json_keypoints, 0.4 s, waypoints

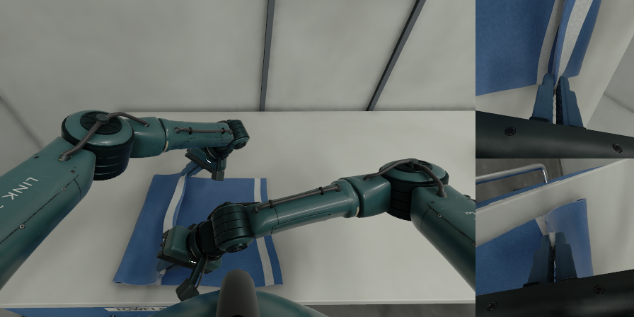R 288 154 873, -1 70 -72, 0 72 70, 4. L 555 155 878, 3 71 -70, 0 70 71, 6. Base. Head 0 42. Camera 113 0 1334, 74 0 -67, 0 -100 0
{"right": {"points": [289.8, 70.1, 959.4, 288.0, 144.8, 864.6, 288.0, 162.3, 881.6]}, "left": {"points": [551.9, 70.1, 962.3, 555.3, 164.4, 887.0, 555.4, 146.3, 868.7]}, "base": [0.0, 0.0, 0.000], "head": [0.000, 0.731]}

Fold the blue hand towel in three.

{"right": {"points": [290.2, 62.2, 951.5, 288.4, 140.3, 859.8, 288.5, 154.4, 874.0]}, "left": {"points": [552.1, 62.5, 955.2, 555.6, 158.3, 881.9, 555.7, 139.8, 862.5]}, "base": [0.1, -0.2, 0.000], "head": [0.000, 0.729]}
